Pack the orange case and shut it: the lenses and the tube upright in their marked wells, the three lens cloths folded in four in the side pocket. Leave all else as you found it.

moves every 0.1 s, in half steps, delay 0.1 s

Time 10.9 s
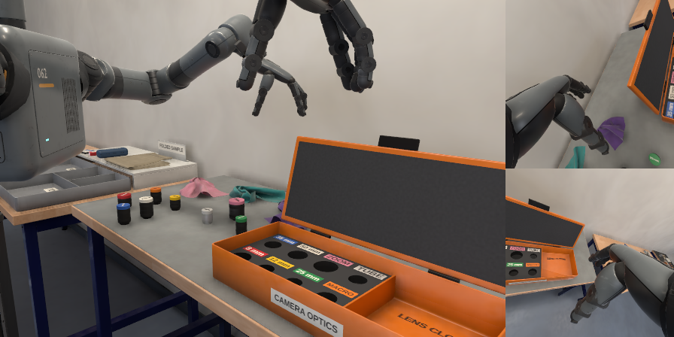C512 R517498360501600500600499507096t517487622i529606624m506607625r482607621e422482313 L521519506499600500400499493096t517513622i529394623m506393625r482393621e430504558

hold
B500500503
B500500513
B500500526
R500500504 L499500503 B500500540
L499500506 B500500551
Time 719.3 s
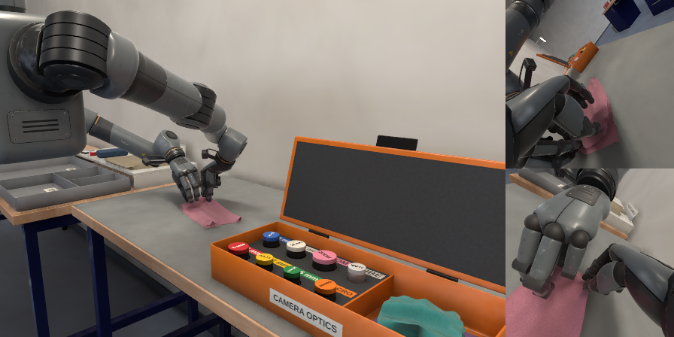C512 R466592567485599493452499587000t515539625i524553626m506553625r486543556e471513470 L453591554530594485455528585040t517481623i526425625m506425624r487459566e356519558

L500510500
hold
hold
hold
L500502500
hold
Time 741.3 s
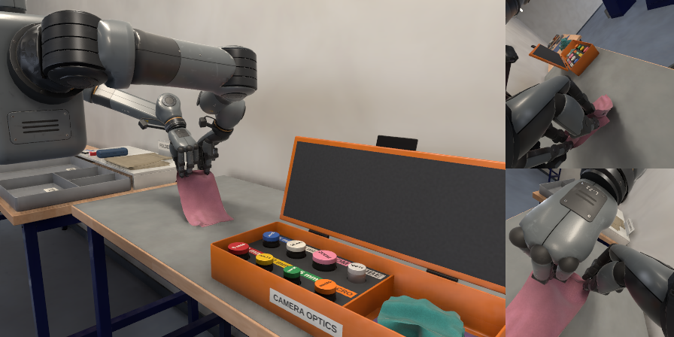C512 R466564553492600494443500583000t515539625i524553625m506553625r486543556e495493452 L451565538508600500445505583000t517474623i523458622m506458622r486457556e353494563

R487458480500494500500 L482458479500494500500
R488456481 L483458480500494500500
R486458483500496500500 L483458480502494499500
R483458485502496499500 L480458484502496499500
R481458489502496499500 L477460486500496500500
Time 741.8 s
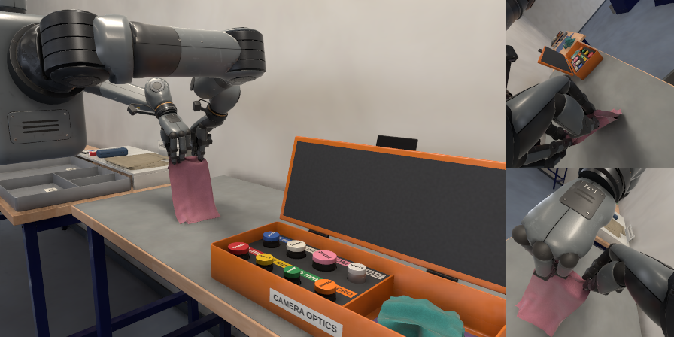C512 R462553548492600494440500580000t515539625i524553625m506553625r486543556e499486447 L447554533509600502440504580000t516474623i523458622m506458622r486457556e346487563

R475458495 L471460492
R469462501500498500500e495476508 L466464498500498500500
R466466505e491474513 L463468505
R463472512 L462472510
R461478518 L460476516
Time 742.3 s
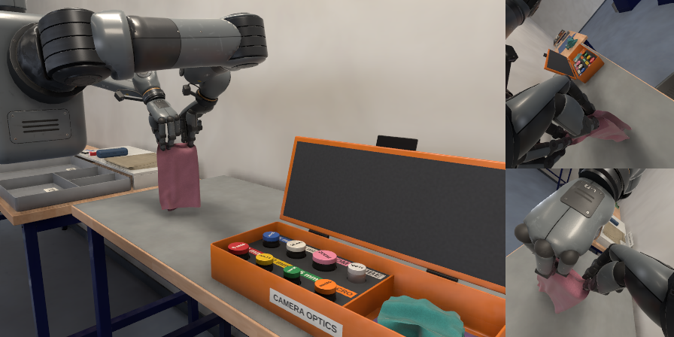C512 R454543547493600495438500579000t515539625i524553625m506553625r486543556e497480448 L439544532509600502439504579000t516474623i523458622m506458622r486457556e336481559

R463482524 L459482521
R463490528 L461490528
R464496533 L463496528
R470498531 L470498527
R476500525 L473500524
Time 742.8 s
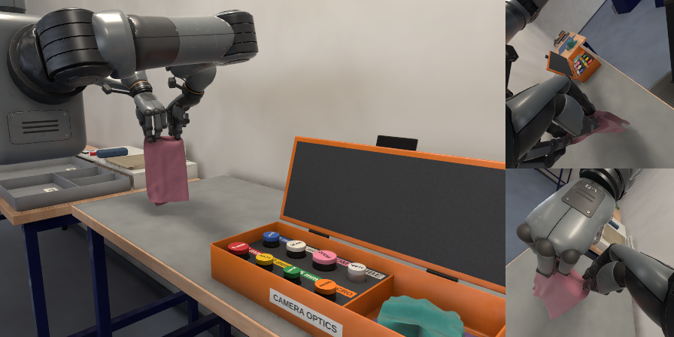C512 R444539554493600495438500579000t515539625i524553625m506553625r486543556e492480456 L429541539509600502439504579000t516474623i523458622m506458622r486457556e327477555

R481500519e482492521 L480500517
R487500513e486492516 L488500510
R495500508e494500506 L493500504
hold
hold
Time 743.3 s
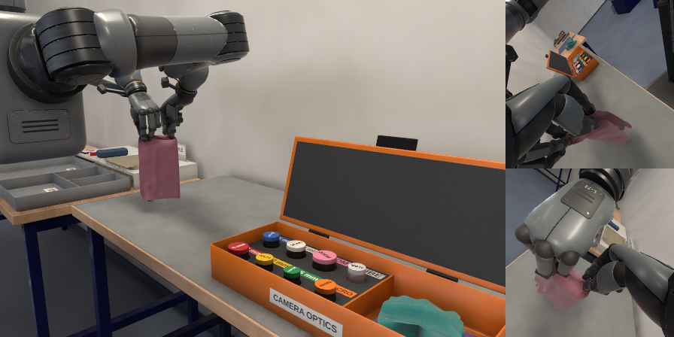C512 R440539558493600495438500579000t515539625i524553625m506553625r486543556e489479460 L425541543509600502439504579000t516474623i523458622m506458622r486457556e325475553

hold
hold
hold
hold
hold
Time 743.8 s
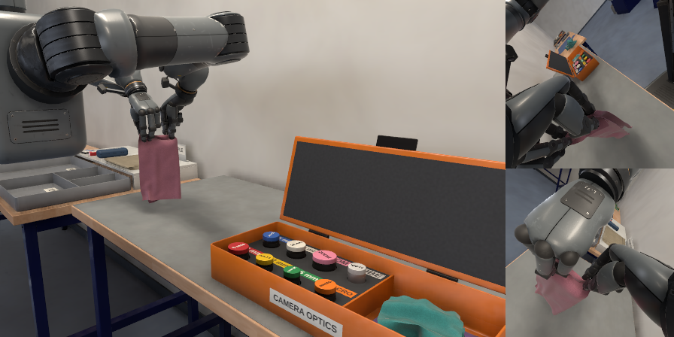C512 R440539558493600495438500579000t515539625i524553625m506553625r486543556e489479459 L425541543509600502439504579000t516474623i523458622m506458622r486457556e325475553

hold
hold
hold
hold
hold
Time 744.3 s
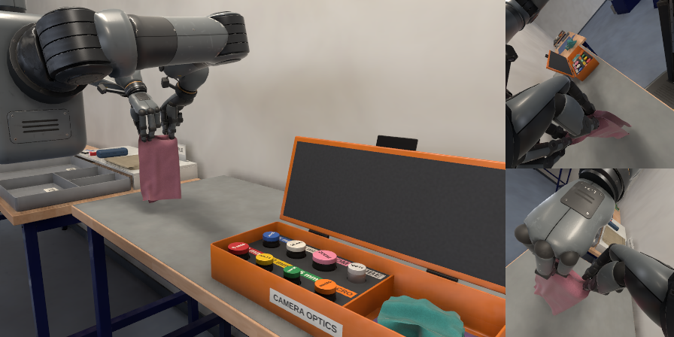C512 R440539558493600495438500579000t515539625i524553625m506553625r486543556e489479459 L425541543509600502439504579000t516474623i523458622m506458622r486457556e325475553

hold
hold
hold
hold
hold
R502506499 L499506498
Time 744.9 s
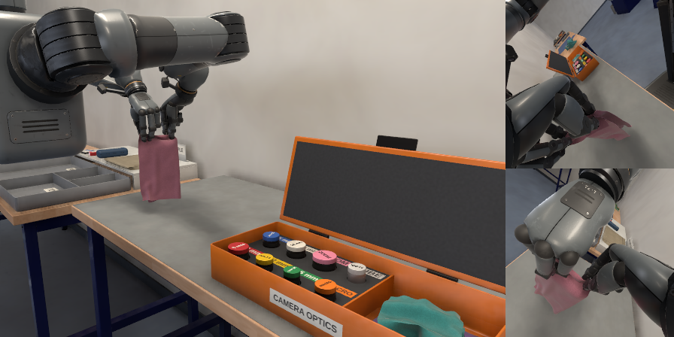C512 R440539558493600495438500579000t515539625i524553625m506553625r486543556e489479459 L425541543509600502439504579000t516474623i523458622m506458622r486457556e325475553

R503514498 L501514497
R503524498 L502522496
R505530497 L504526495
R508534495 L507534493
R512538490 L510540489
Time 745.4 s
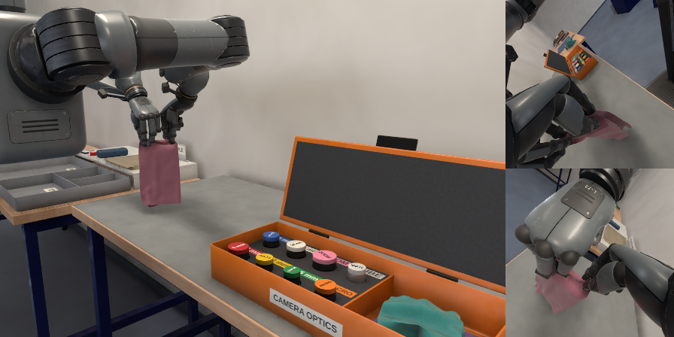C512 R440544557493600495438500579000t515539625i524553625m506553625r486543556e490482459 L426546542509600502439504579000t516474623i523458622m506458622r486457556e326478555

R517538482 L515538483
R521534477 L520532475
R526528474 L525526472
R528524470e518500476 L527522468
R528520470 L529520467
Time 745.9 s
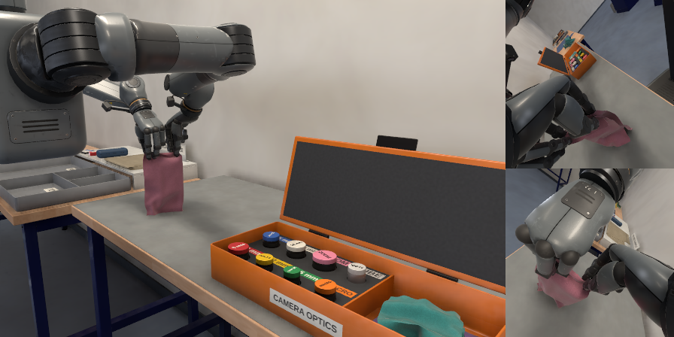C512 R445553552493600495438500579000t515539625i524553625m506553625r486543556e494485454 L430555537509600502439504579000t516474623i523458622m506458622r486457556e332483558

R530518469 L528518466
R530518469 L529516467e532508513
R530520469 L529516467
R530522469 L527520468
R528524470 L526524469
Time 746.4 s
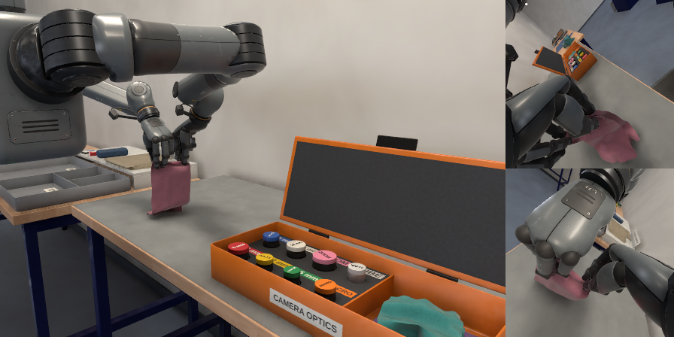C512 R453558544493600495438500579000t515539625i524553625m506553625r486543556e499486446 L438560528509600502439504579000t516474623i523458622m506458622r486457556e341487561

R525528472 L524526470
R524528475 L522528472
R524530475 L525528472
R526528474 L526528469
R527528471e509504477 L526526469
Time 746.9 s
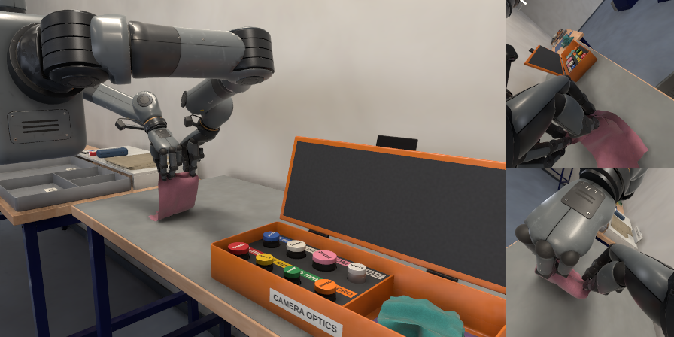C512 R459566536493600495438500579000t515539625i524553625m506553625r486543556e502490439 L444567521508600502439504579000t516474623i523458622m506458622r486457556e350492563

R528526470 L526524469
R527524471 L524524468
R527524471 L524524468
R527524471 L524522468
R527524471 L524522468
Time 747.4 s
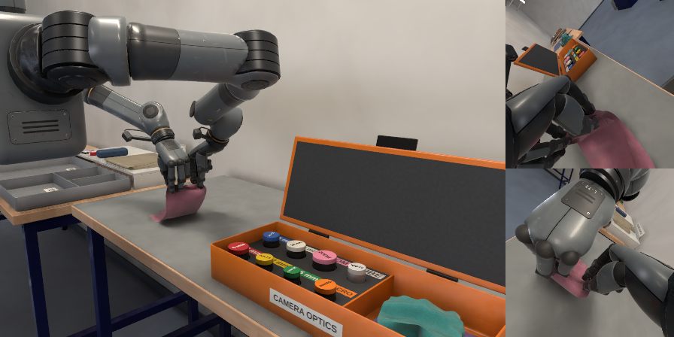C512 R466572529493600495438500579000t515539625i524553625m506553625r486543556e505492432 L451574514508600502439504579000t516474623i523458622m506458622r486457556e360497564

R526524469 L526524467
R527522468 L526522467
R527522468 L526522467
R527522468 L525522465
R526522469e504502473 L523520466
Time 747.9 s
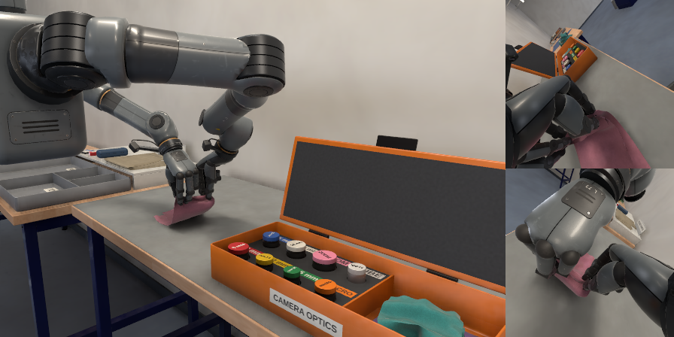C512 R472579520493600495438500579000t515539625i524553625m506553625r486543556e506495425 L457580505508600502439503579000t516474623i523458622m506458622r486457556e370501562

R526522469e504500476 L523520466
R526520467 L525518465
R526516467 L524516463
R524510470 L522510464
R519506474 L517506470
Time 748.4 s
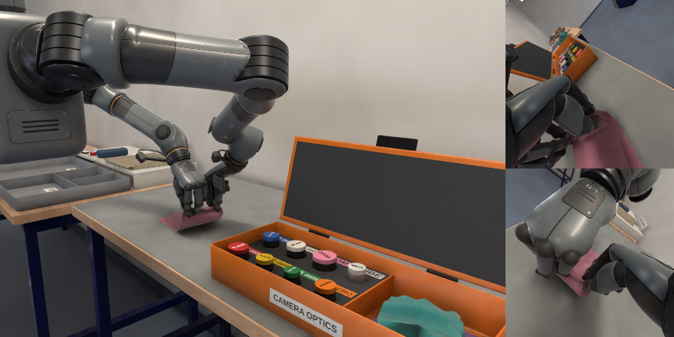C512 R479583512493600495439500579000t515539625i524553625m506553625r486543556e507495418 L464585497508600502439503579000t516474623i523458622m506458622r486457556e381504559

R516502480 L512502478
R510502486 L508500483499500498500
L505500490
R503500498
hold
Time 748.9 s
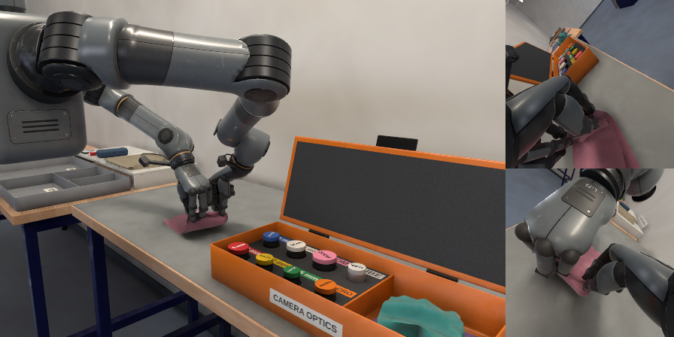C512 R481584508493600495438500579000t515539625i524553625m506553625r486543556e507495415 L466586493509600502439504579000t516474623i523458622m506458622r486457556e384504558

hold
hold
R499496506 L497496502
R495492510 L494492506
R491488515 L490488511
R489484519 L485486514
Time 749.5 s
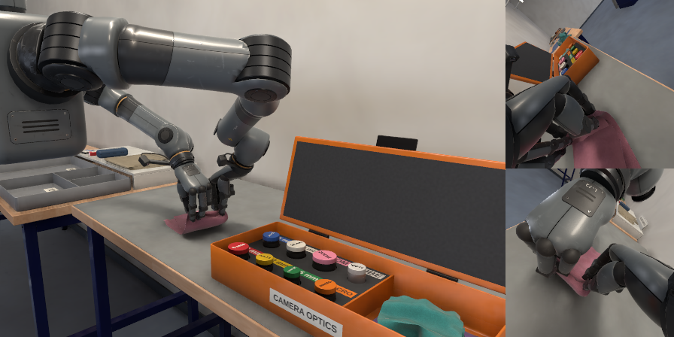C512 R481583509493600495438500579000t515539625i524553625m506553625r486543556e507495416 L466585494509600502439504579000t516474623i523458622m506458622r486457556e382504559

R485484524 L482484521
R481484529 L481486526
R479488535e497494535 L479490530
R479494535 L478494533
R479498535 L476498532
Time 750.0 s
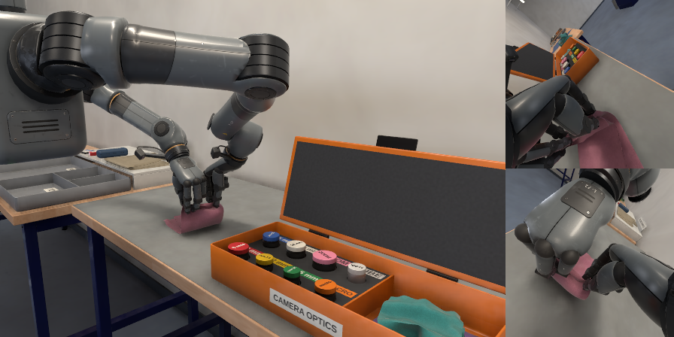C512 R476580516493600495438500579000t515539625i524553625m506553625r486543556e507494423 L461581501509600502439504579000t516474623i523458622m506458622r486457556e373502562

R478500533 L477500531
R481500529 L480500527
R485500524 L484500522
R490500518 L487500518
R494498513 L490500511
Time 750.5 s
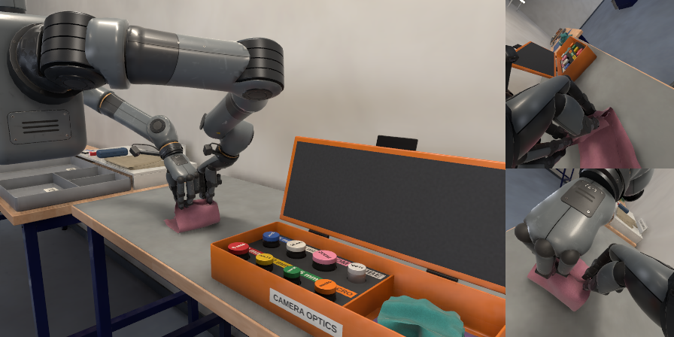C512 R471580523493600495438500579000t515539625i524553625m506553625r486543556e505495429 L456581508509600502439504579000t516474623i523458622m506458622r486457556e366502563

L494500506
R499500503
hold
hold
R499502503 L497502499
R498504504 L497504502
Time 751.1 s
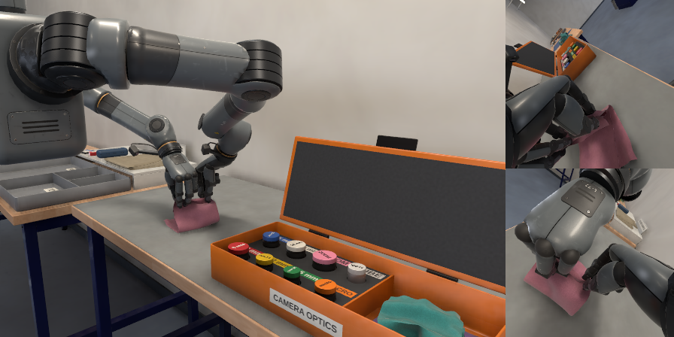C512 R470580525493600495438500579000t515539625i524553625m506553625r486543556e505496430 L455581509509600502439504579000t516474623i523458622m506458622r486457556e365502563

R495506508 L494506506
R495508510 L492508510
R493510514 L489510512
R490512518 L487512513
R490514518 L486514516
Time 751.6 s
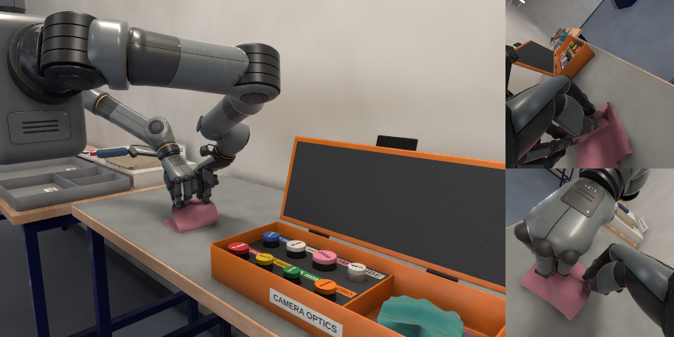C512 R468582527493600495438500579000t515539625i524553625m506553625r486543556e504498434 L453583512509600502439504579000t516474623i523458622m506458622r486457556e362503563

R490516518 L486514516
R491516515e491508523 L488516515
R493518514e491506523 L490518514
R493518514 L491520513
R496520512 L492520510
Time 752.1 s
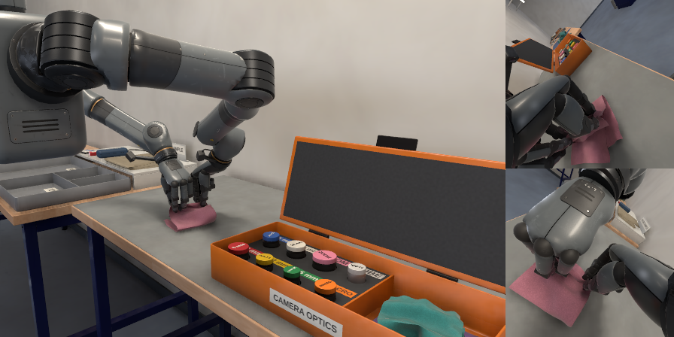C512 R466586531493600495438500579000t515539625i524553625m506553625r486543556e502499438 L451587516509600502439504579000t516474623i523458622m506458622r486457556e359505562

R499520506 L497520502
R505522497 L501520494
R508516490 L507516488
R510510489 L507512486
R509506492 L507506488
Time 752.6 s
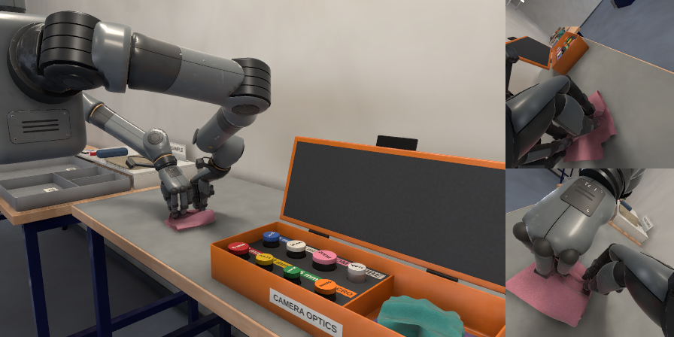C512 R466591532493600495438500579000t515539625i524553625m506553625r486543556e501503439 L451592516509600502439504579000t516474623i523458622m506458622r486457556e360508561

R507506493 L503504491
hold
hold
hold
R498498504 L497496502
R494496509 L493496507
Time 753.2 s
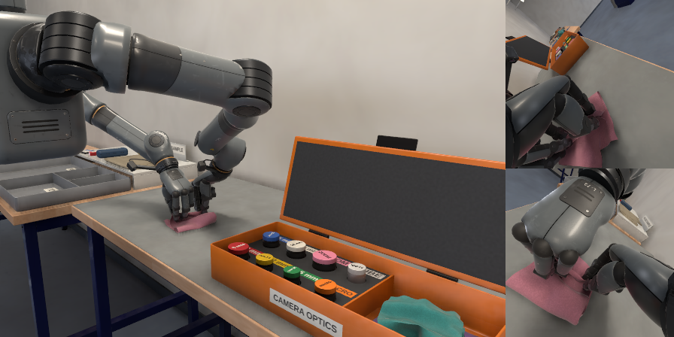C512 R467592530493600495438500579000t515539625i524553625m506553625r486543556e501503438 L451593515509600502439504579000t516474623i523458622m506458622r486457556e361509561

R493498512 L489498512
R493500512 L489500512
R495502508
L497502499
R503500501
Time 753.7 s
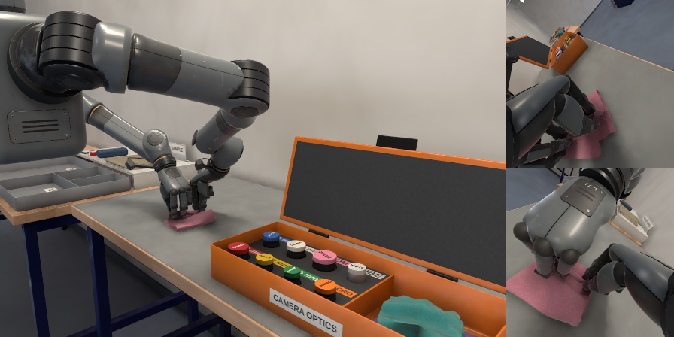C512 R464592533493600495438500579000t515539625i524553625m506553625r486543556e500504440 L449593517509600502439504579000t516474623i523458622m506458622r486457556e358508561

hold
Ri499488496 Lm500503498
R499500503t503513495i500495498m500497497r500499502 Lt502491498i500496501m500496500r500501502
R498500504t502497498i501508500m500508499r500498506 L497500499t501497500i501485504m500484502r500501505
R498500504t501486499i501516501m500516500r500499507 Lt501501501i502478504m500478503r500500507
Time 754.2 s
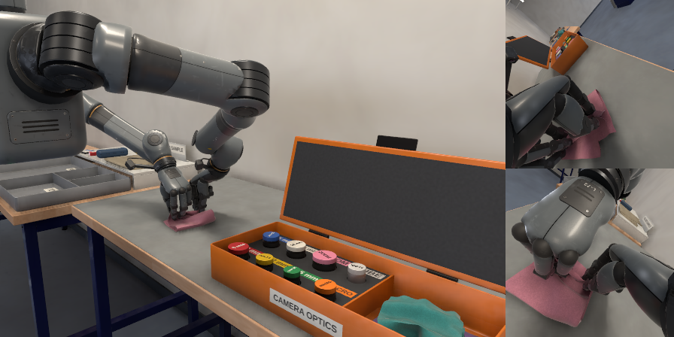C512 R464592533493600495438500579000t515538625i524552625m506554624r487542557e500504441 L449593517509600502439504579000t516473622i523457622m506455622r487458557e358508561

R498500504t501483499i502518499m500517500r500500507 L498500501i502475501m500482501r500500507
R495500503m500511501r500499505 Li502484499m500488501r500501505
R495500503t500494500m500504500 L499500503m500494500r500502504
R495500503i500501499r500499502 Lr500501502
R496500505 L499498503
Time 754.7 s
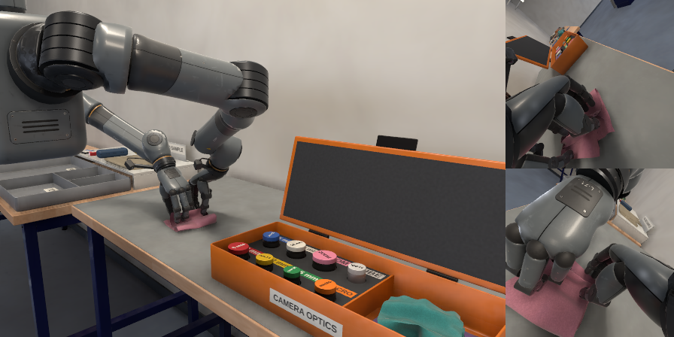C512 R464592534493600495439500579031t517523623i526570625m506571625r487540566e499504442 L449593518509600502439504579026t517474623i525432624m506432624r487460566e358508561

R494500506
hold
R498500501i500500501
hold
hold
R500496500 L498494501t500502500i500498500m500498500
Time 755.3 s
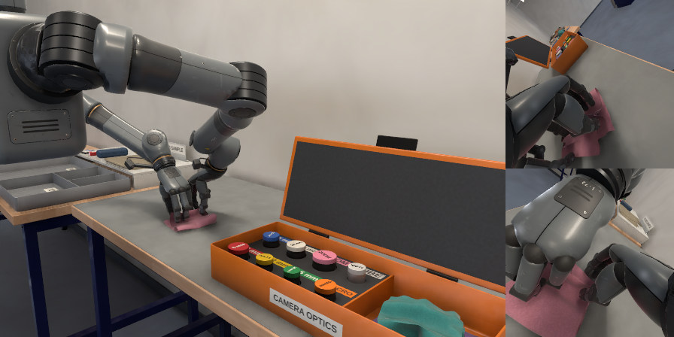C512 R463592535493600495439500579031t517523624i526570625m506570624r487540567e499504443 L449593518509600502439504579026t517475623i525432624m506432624r487460567e358508561

R500492500 L498486501
R500486500 L500478500
R500482500 L500472500500498500500
R502472499e506476498 L500472507499492498500
R507466496 L501474516495484496500
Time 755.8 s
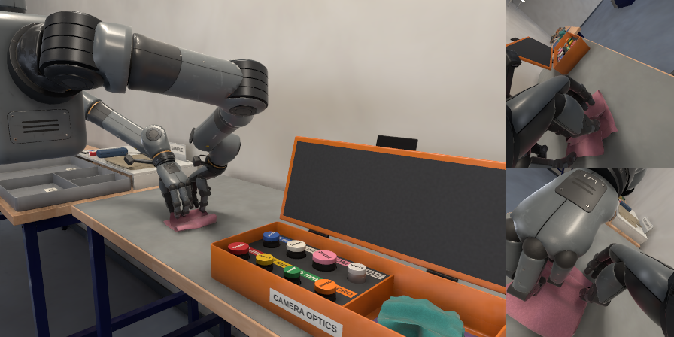C512 R463589535493600495439500579031t517523624i526570625m506570624r487540567e500501442 L449588518509600502438504578030t517476623i526430625m506430625r487460567e356504562

R519470493499504498500 L498482523492478495500
R531478489501508497500 L498492527491476494500
R541486486501510497500 L500496526490474492500
R542488485502508499500 L502496525488474493500
R542488485502508499500 L500496526490474495500
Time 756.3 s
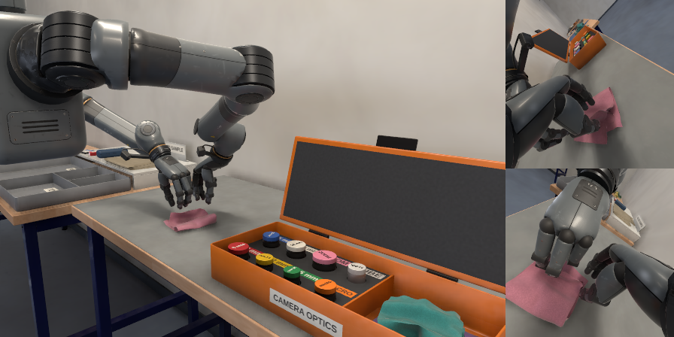C512 R470582533495600496443500582031t517523624i526570625m506570624r487540567e503497436 L449584524515599497423514562030t517476623i526430625m506430625r487460567e347504561

R542488485502510499500 L501496528491474494500
R541490486502510499500 L502498522493474493500
R541490483501510497500 L505502516493474493500
R538490478501512497500e509480473 L508506509491474494500
R535492473501512497500e509478473 L509508503494474494500
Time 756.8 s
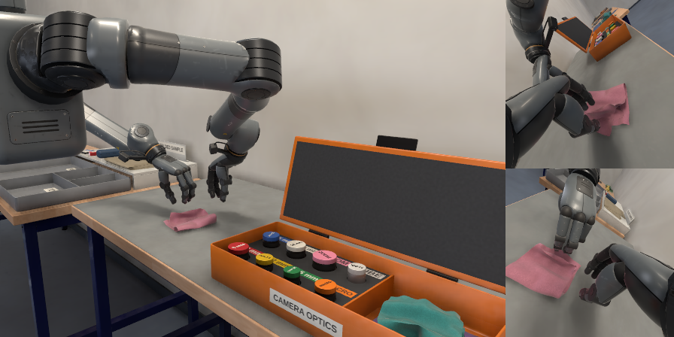C512 R481579529496600498451500587031t517523624i526570625m506570624r487540567e506493429 L450584530522597493412523541030t517476623i526430625m506430625r487460567e342506560

R530496473500510500500 L508508502495476496500
R524496478500510500500 L508504502497482495500
R518496484 L507504500497486495500
R512498490500504500500 L502504499498490497500
L500502500
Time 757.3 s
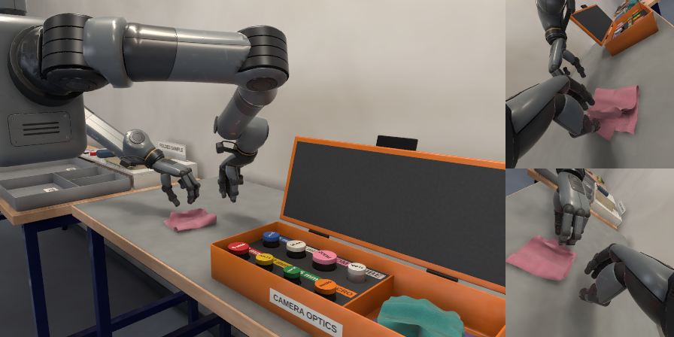C512 R488578523496600498458500591031t517523624i526570625m506570624r487540567e507491423 L452586530527596493407528523030t517476623i526430625m506430625r487460567e343505561

R502500499500502500500 L501500502500498500500
hold
hold
L499502498500496500500
L500502500500490500500
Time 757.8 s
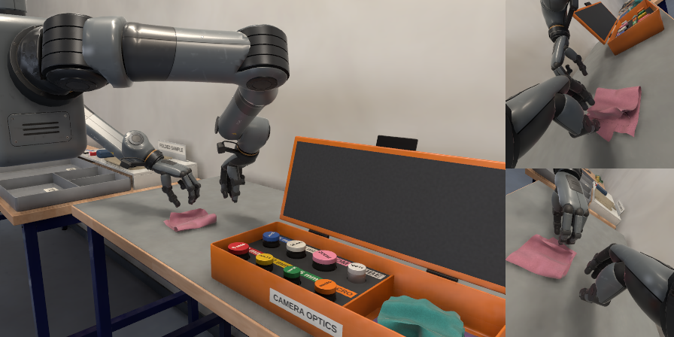C512 R489578523496600499459500591031t517523624i526570625m506570624r487540567e507491422 L453586531527596494406528521030t517476623i526430625m506430625r487460567e344503561

L501500502500484500500
L501502502500480500500
L501502502500474500500
L499504506500470500500
L498504508500468500500
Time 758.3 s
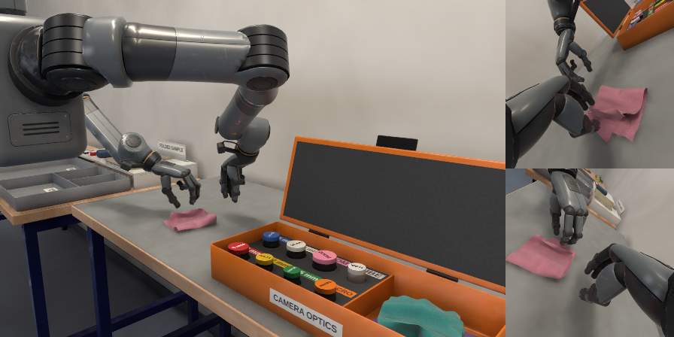C512 R489578523496600498459500591031t517523624i526570625m506570624r487540567e507491422 L453586532528596499404528503030t517476623i526430625m506430625r487460567e353493564

L500504507500466500500e525490503
L500504504500466500500
L500504504500466500500
L499506506500466500500
L500504507500468500500
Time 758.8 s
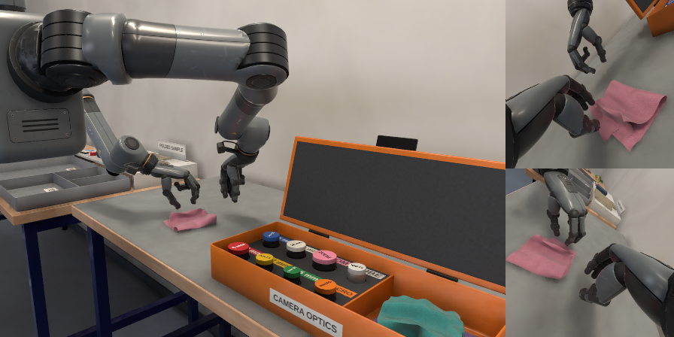C512 R489578523496600498459500591031t517523624i526570625m506570624r487540567e507490423 L453588534527596507408528474030t517476623i526430625m506430625r487460567e359494564

L500502504500472500500e525512498
L499502503501476502500
L501502502501482502500
L501502502500488500500
L501500502500492500500
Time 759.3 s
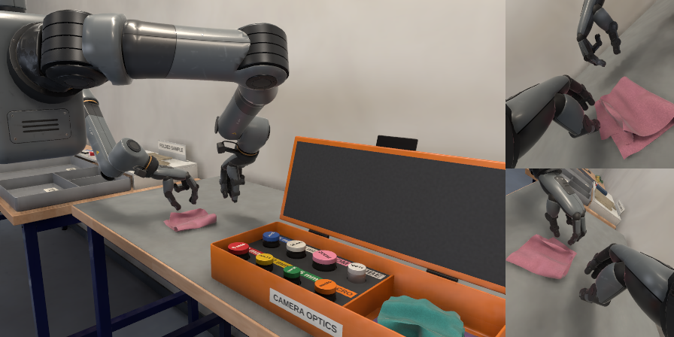C512 R489578523496600498459500591031t517523624i526570625m506570624r487540567e507490423 L452588535524596513415527455030t517476623i526430625m506430625r487460567e363497563

hold
hold
hold
L500502500
L500506500
L500512500
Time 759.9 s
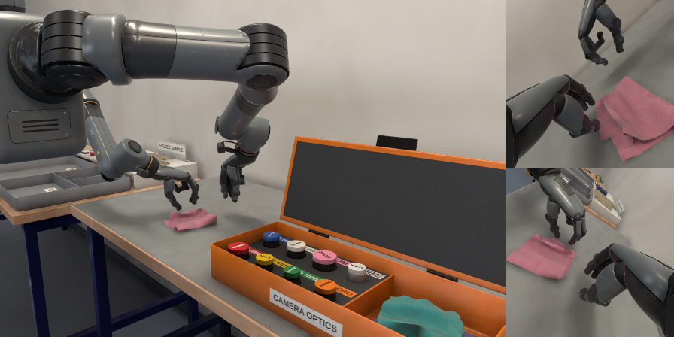C512 R489578523496600498459500591031t517523624i526570625m506570624r487540567e507490423 L453589535523596514417527452030t517476623i526430625m506430625r487460567e363498563

L499516498
L499516498
L500516500
L500512500
L500510500
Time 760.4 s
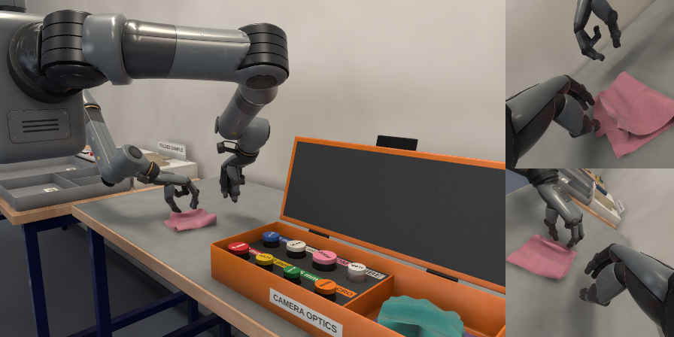C512 R489578523496600498459500591031t517523624i526570625m506570624r487540567e507490423 L453593535523596514417527452030t517476623i526430625m506430625r487460567e364501563

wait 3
L500500500
L500502500
hold
hold
L497500499
L496500498
L495500496500498500500
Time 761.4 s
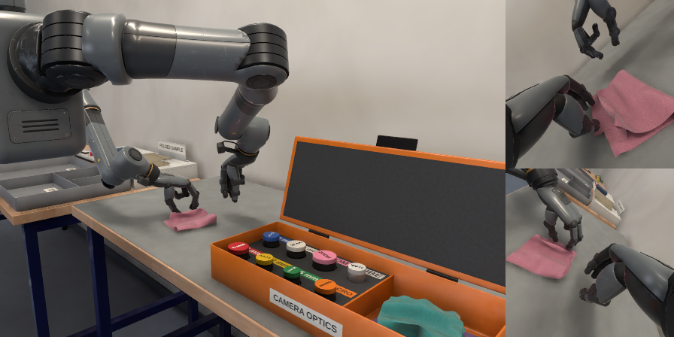C512 R489578523496600498459500591031t517523624i526570625m506570624r487540567e507490423 L452594535523596513417527452030t517476623i526430625m506430625r487460567e364501563

L493500493500496500500
L490500492500496500500e506502498
L489500490500496500500
L489500490500496500500
L489500490500496500500
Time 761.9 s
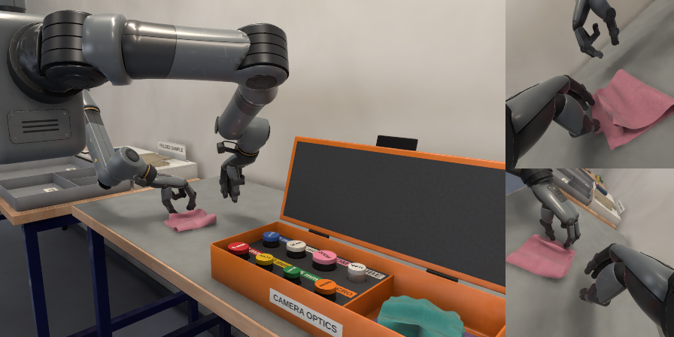C512 R489578523496600498459500591031t517523624i526570625m506570624r487540567e507490423 L450594533523596514418527449030t517476623i526430625m506430625r487460567e364502563

L489500490500494500500
L489500490
L489500490500496500500t500501500
L487500491502496499500
L490500492502496499500
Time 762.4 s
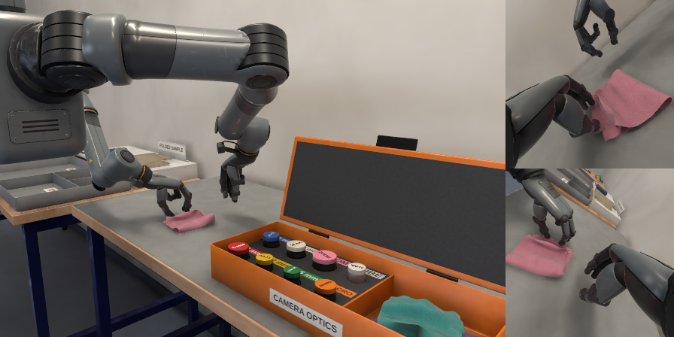C512 R489578523496600498459500591031t517523624i526570625m506570624r487540567e507490423 L447594531522596515421527446030t517476623i526430625m506430625r487460567e364504562

L491500494500496500500
L494500494
L495500496500498500500
hold
hold
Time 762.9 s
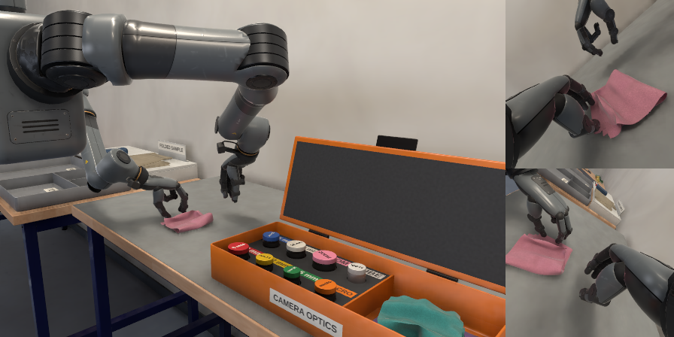C512 R489578523496600498459500591031t517523624i526570625m506570624r487540567e507490423 L445594530522596516422528444030t517476623i526430625m506430625r487460567e363505562

hold
L500494500t500508500i501494500m500494500
L500488500t500515500i501489500m500488500
L499478503t500512500i501489500e498482504
L499472503498498501500t500506500e498478504
L504474500498490508500e513486501
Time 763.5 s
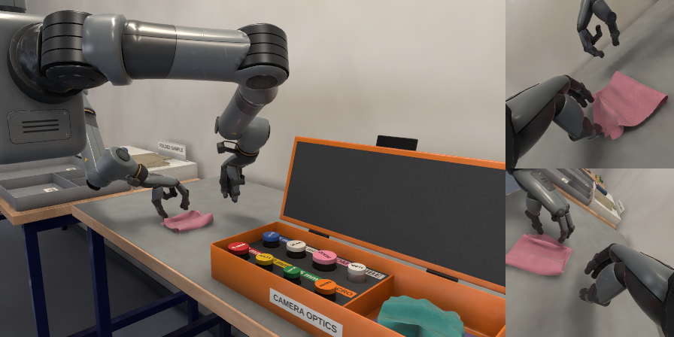C512 R489578523496600498459500591031t517523624i526570625m506570624r487540567e507490423 L445591530522596516422528444053t517488623i527419625m506419625r487460567e363502563

L512480497498482515500e532496498
R502500499 L517486494497478518500e543502496
L519490493499474520500e552506493
L517494494498474523500e554504492
L516494495497474521500
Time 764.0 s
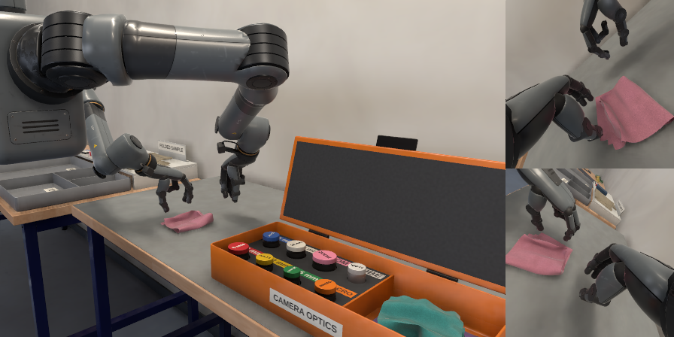C512 R489578523496600498459500591031t517523624i526570625m506570624r487540567e507490423 L448587529505598517431515429054t517489623i527418625m506418625r487460567e374502561

L513494494497478518500
L511496495498482515500
L511496498500486512500
L508496497500490507500
hold
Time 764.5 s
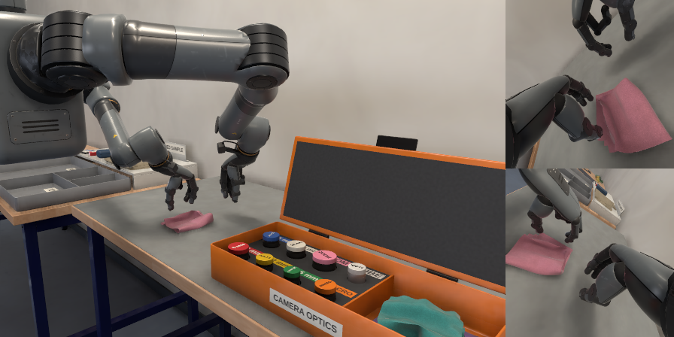C512 R489578523496600498459500591031t517523624i526570625m506570624r487540567e507490423 L451585528488598514443505418054t517489623i527418625m506418625r487460567e382504559

hold
L500500500500500500500
hold
L500500500
L500504500
